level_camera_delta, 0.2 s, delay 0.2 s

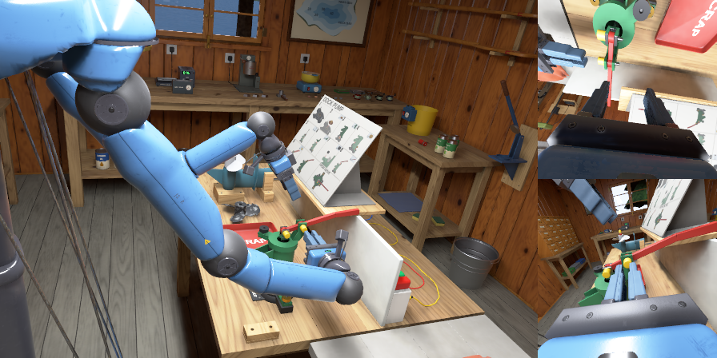R 183 603 1003, -30 0 95, 95 0 30, 11. L 122 513 1106, 48 87 14, -28 1 96, 60. Base. Camera 1623, 4 40 91, 99 -11 0

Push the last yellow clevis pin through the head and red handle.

R517489447500500500549 L500500499500500500500 B500500500
